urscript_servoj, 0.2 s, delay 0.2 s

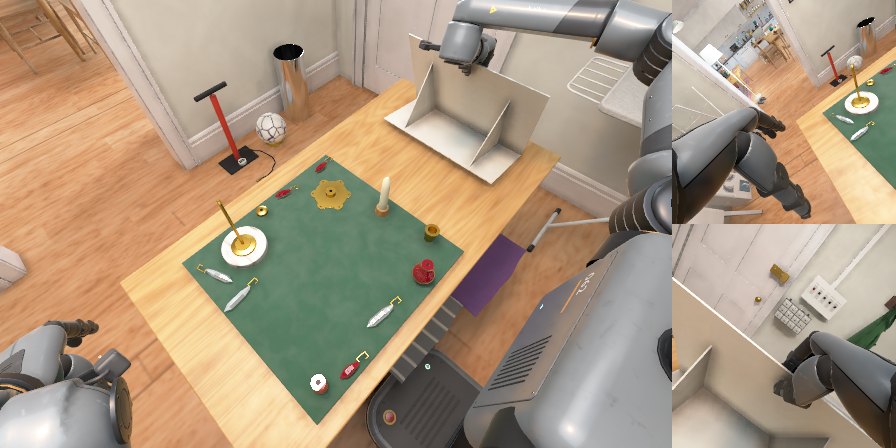R joints 90 90 -94 84 -131 91 -81, 559 -584 255, 2 -38 -92, 5 -92 38, 0, tips 17 38 123, 24 52 124, 6 51 124, -13 50 121. L joints 3 82 25 121 79 -86 29, 501 413 345, 0 0 -100, -100 -1 0, 96, tips 17 13 122, 29 -106 123, 6 -107 125, -18 -107 121. Torso joints 689. Camera 240 243 762, 39 -37 -84, -72 -70 -3
servoj([1.5768, 1.5745, -1.6489, 1.4647, -2.2919, 1.5930, -1.4096]) # right
rq_move(255) # right
set_thumb([0.017, 0.038, 0.123]) # right
set_index([0.024, 0.052, 0.124]) # right
set_middle([0.006, 0.051, 0.124]) # right
set_ring([-0.013, 0.050, 0.121]) # right
servoj([0.0607, 1.4321, 0.4359, 2.1145, 1.3770, -1.4995, 0.5027]) # left
rq_move(0) # left
set_thumb([0.017, 0.013, 0.122]) # left
set_index([0.029, -0.106, 0.123]) # left
set_middle([0.006, -0.107, 0.125]) # left
set_ring([-0.018, -0.107, 0.121]) # left
set_torso([0.689])

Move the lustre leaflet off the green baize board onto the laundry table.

servoj([1.5705, 1.5411, -1.6653, 1.5222, -2.3521, 1.6577, -1.3401]) # right
set_thumb([0.021, 0.066, 0.110]) # right
set_index([0.022, 0.033, 0.115]) # right
set_middle([0.006, 0.044, 0.120]) # right
set_ring([-0.013, 0.048, 0.121]) # right
servoj([0.0622, 1.4331, 0.4341, 2.1128, 1.3775, -1.4986, 0.5023]) # left
